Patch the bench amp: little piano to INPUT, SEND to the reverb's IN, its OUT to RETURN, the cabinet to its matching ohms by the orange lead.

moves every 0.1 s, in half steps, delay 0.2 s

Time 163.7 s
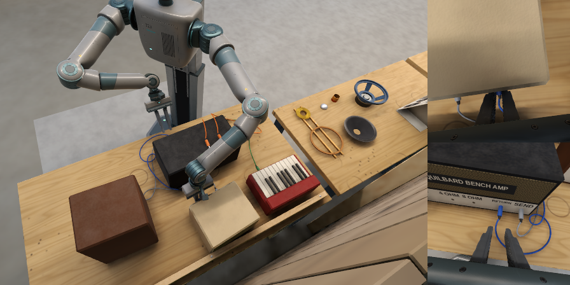C557 R452773445528582449412499452028e355696460 L499782352507599491415501448013e550687417

R501482502 L506496492496500499500
R499462503 L499496498500502500515
R496436499500502500500e494446496 L498494501
R490422495500504500500e490434497 L495492504
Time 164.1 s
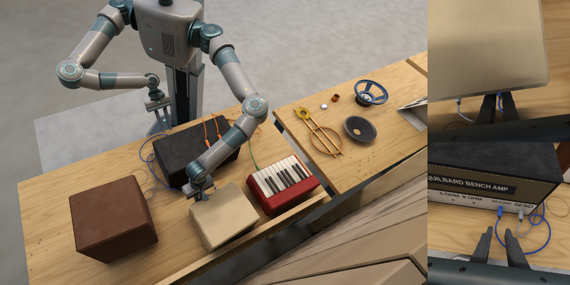C557 R452770445528582449413499452028e355694459 L499781352506599491415501447024e551687417

R481412488500508500500e485422499 L494466508
R474412479500512500500e480424503 L495436510497500499500
R467416465500518500500 L492404513497500499500
R462424452500522500500 L489388518497500497500
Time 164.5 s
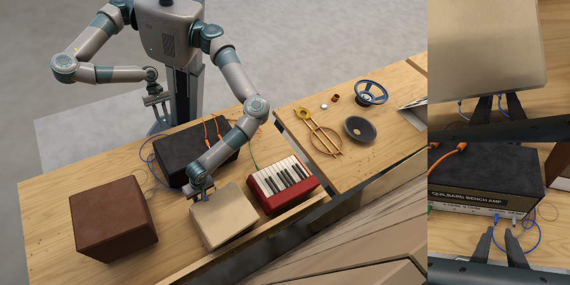C557 R450757442525582448411500455028e353682459 L499777352506599491415501448028e552684417

R458432440500524500500e477442512 L485376524494500496500
R455436437500526500500e475448513 L483370529492500494500
R453438436499528498500e477454514 L478366533492502494500
R453440436499528498500e479460513 L473368533489504493500
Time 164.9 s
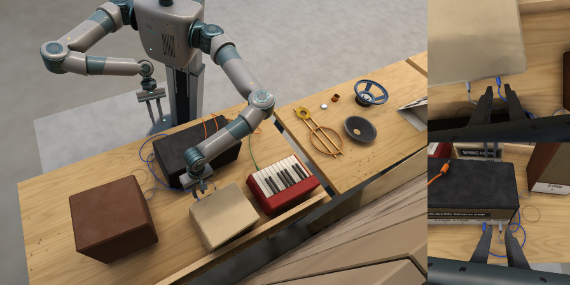C557 R443744432518582446405500468028e349671461 L497757355508599488414501448028e555675418

R456444439498526501500e487458511 L459376527487514492500
R460448444498522501500 L444390517487522492500
R468458456498518501500 L442416509487526492500
R474468467500514500500 L450442502490524495500e468470488
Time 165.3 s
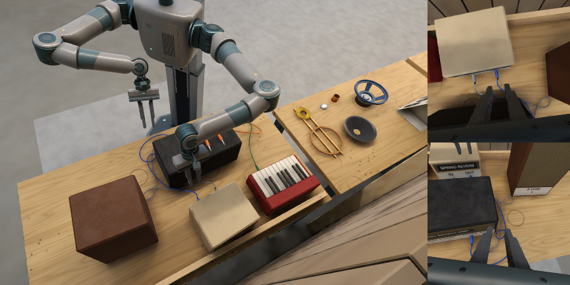C557 R436735421509582443401500484028e346663463 L490735360511597479411500454028e555666419

R485480482 L466470501492516496500
L485486501497508499500
L495496504
hold
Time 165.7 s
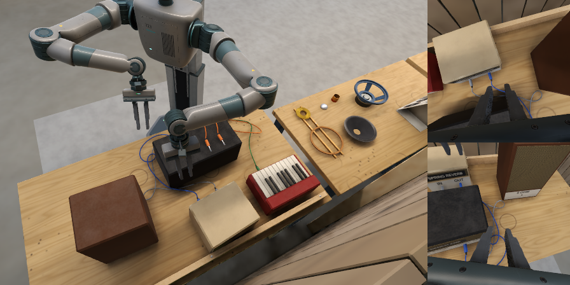C557 R432730416506582443401500490028e345661464 L484728360511596473407501464028e551662418

R499498503
hold
B499498505
B496493515
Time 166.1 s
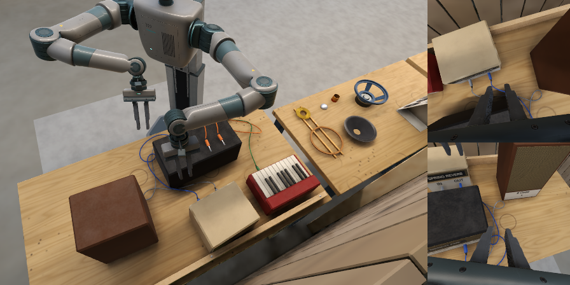C557 R432730416506582443401500490028e345661464 L484728360511596473407501464028e551662418

B493487527
B491482538
B489478547
B488473556
